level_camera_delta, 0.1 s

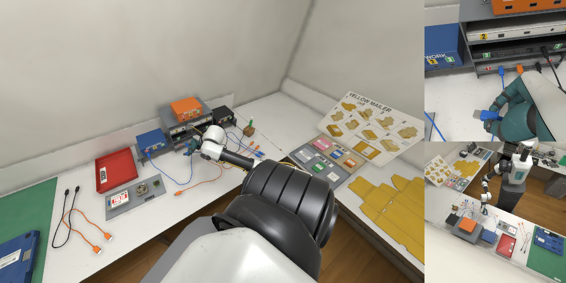R -120 581 447, -54 81 -25, -11 23 97, 3, tips 15 35 125, 16 59 126, 7 46 62, -10 43 56, -22 42 51. Base. Head -50 48. Camera 748, 0 75 67, 100 0 0

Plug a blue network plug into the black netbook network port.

R497498517503518500497t501513496i502486496m500500500r500500501l500500500 B500500500 E501500
